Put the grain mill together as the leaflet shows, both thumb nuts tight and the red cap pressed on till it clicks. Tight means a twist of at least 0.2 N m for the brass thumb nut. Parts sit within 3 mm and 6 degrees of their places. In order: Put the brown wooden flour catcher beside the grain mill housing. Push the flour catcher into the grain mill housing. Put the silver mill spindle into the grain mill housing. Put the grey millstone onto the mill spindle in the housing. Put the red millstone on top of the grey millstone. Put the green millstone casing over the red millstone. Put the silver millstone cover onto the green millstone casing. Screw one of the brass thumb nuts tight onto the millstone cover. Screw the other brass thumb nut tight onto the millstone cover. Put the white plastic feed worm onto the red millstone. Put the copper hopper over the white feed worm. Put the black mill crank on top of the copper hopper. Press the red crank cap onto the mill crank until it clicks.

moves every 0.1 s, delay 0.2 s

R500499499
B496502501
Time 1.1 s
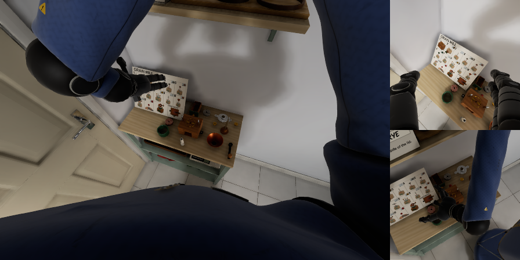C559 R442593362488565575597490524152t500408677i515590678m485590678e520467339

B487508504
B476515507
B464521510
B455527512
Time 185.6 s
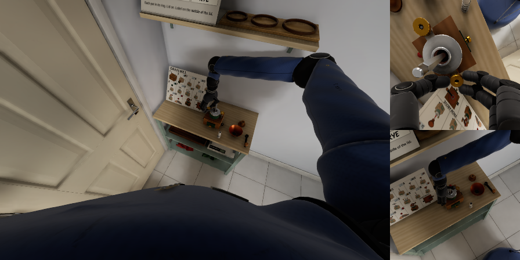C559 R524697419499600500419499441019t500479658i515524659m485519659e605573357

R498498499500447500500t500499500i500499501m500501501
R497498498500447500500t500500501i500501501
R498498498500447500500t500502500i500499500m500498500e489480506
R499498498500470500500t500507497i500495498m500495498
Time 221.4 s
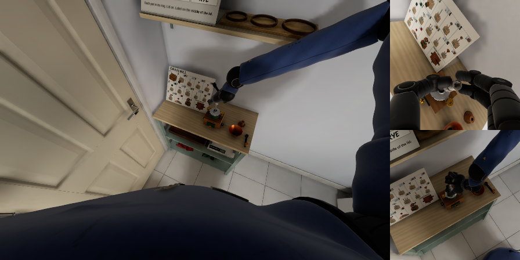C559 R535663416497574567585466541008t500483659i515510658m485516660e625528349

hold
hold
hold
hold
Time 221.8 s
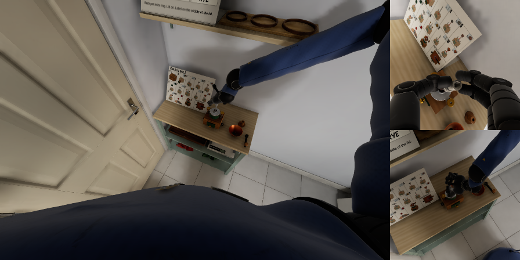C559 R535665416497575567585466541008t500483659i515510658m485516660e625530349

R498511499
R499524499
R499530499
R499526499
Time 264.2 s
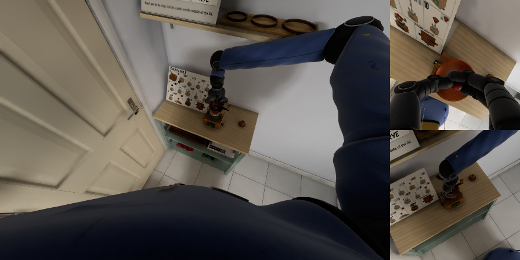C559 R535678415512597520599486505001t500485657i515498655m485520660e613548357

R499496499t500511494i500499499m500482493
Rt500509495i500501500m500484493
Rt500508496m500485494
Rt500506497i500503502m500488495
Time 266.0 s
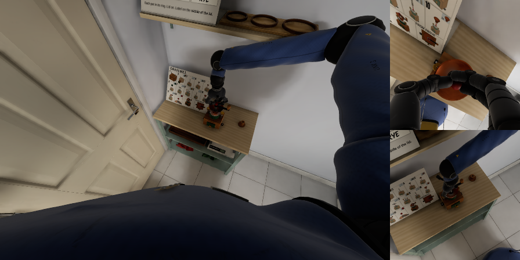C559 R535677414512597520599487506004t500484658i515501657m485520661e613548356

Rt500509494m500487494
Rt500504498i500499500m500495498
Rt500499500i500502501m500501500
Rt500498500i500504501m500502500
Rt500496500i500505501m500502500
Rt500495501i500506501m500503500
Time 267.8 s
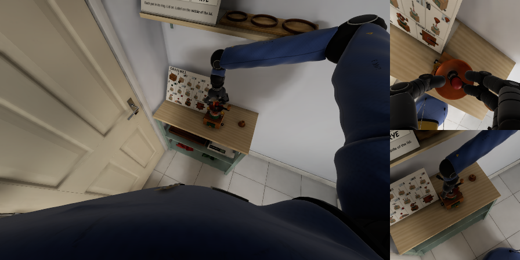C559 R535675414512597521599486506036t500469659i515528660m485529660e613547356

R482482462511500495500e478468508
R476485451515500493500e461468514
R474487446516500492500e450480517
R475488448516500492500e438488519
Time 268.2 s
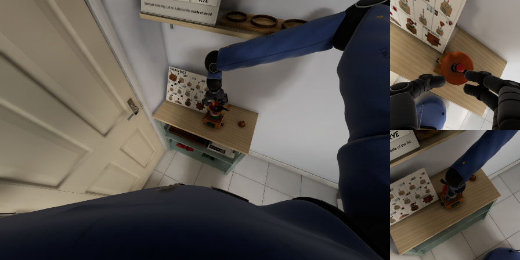C559 R530667403517593533598481504036t500470659i515528660m485529660e610538357

R481490459513500493500e433485517
R486493471509500494500e435479512
R493496484505501496500e457485506
R497498493e482495502
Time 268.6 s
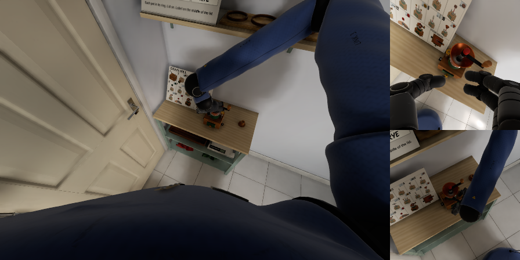C559 R522662385524582552596472500036t500470659i515528660m485529660e587529365

hold
hold
hold
hold
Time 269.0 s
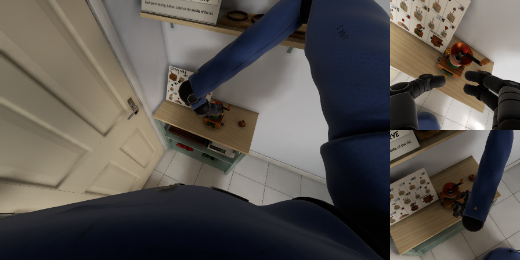C559 R522661382527580554595470498036t500470659i515528660m485529660e575524366

R496499499
hold
hold
hold
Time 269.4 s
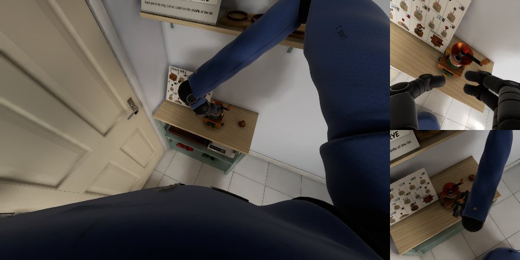C559 R521661382527580554595469498036t500470659i515528660m485529660e574524366

hold
hold
hold
hold
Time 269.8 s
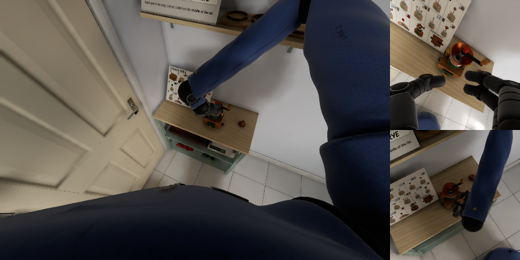C559 R521661382527580554595469498036t500470659i515528660m485529660e574524366

hold
hold
hold
hold
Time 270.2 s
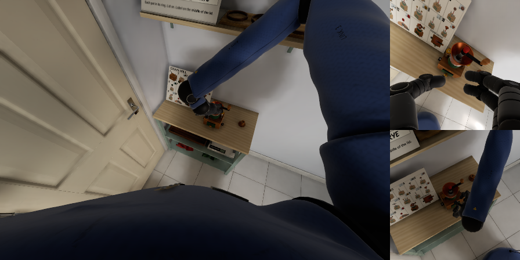C559 R521661382527580554595469498036t500470659i515528660m485529660e574524366

hold
hold
hold
hold
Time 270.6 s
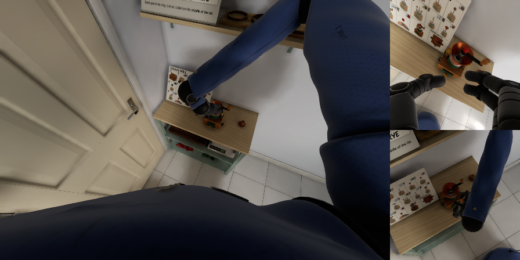C559 R521661382527580554595469498036t500470659i515528660m485529660e574524366

done
